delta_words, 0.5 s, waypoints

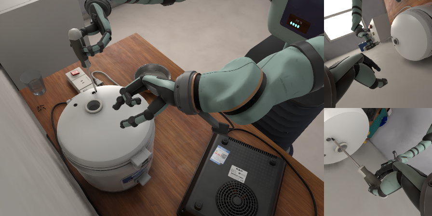R -182 374 448, -58 8 -81, 82 5 -58, 23, tips 13 20 104, 20 57 105, 5 56 105. L -66 352 248, -81 47 -36, 41 0 -91, 15, tips 13 -20 104, 13 -59 105, 5 -37 62. Camera 778, 1 80 59, 100 -1 0

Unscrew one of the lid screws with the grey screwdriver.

R up 3 tipleft 2 close 15t501515496i499492498m499494498 L right 0 close 1t500500500i500500500m500500500
